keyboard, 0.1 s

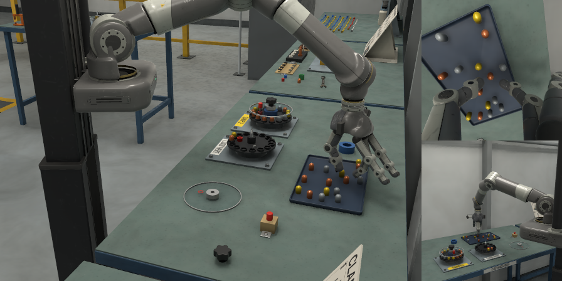R 389 610 1182, 4 100 -4, 70 -5 -71, 31, tips 0 -28 175, 30 123 159, 0 27 178, -30 125 157. Base. Camera 666, 0 41 91, 100 0 0

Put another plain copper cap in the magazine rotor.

> f3 x4 thumb 0 4 1 middle 0 -4 0
